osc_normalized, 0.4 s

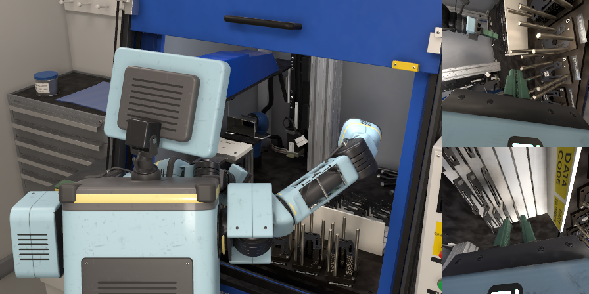R 561 -523 128, 14 23 -96, -81 59 3, 22. L 386 -258 204, 56 -62 -56, -27 50 -82, 2. Base. Camera -1247 -243 1083, 91 4 -41, 4 -100 -2

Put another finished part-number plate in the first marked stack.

[0.038, 0.066, -0.241, -0.030, -0.034, 0.121, 0.60, 0.007, -0.003, -0.413, -0.117, -0.003, 0.049, 1.00, 0.000, 0.000, 0.000]
